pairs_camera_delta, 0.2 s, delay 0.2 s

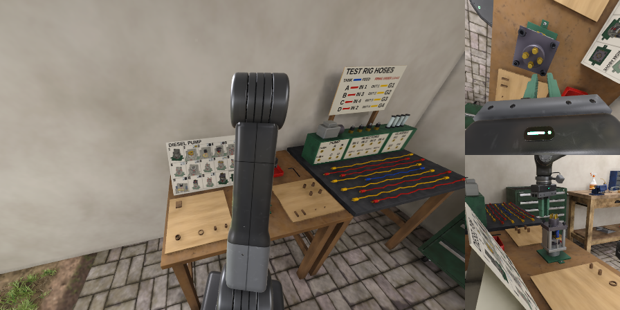R 145 100 782, 0 84 55, -63 -42 65, 19. Base. Camera 700, 0 -84 -55

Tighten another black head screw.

position x=+0 y=+16 z=+10 rotation rx=+0.2 ry=-16.0 rz=-10.3 | base forward=+0 left=+0 turn_left=+0.0
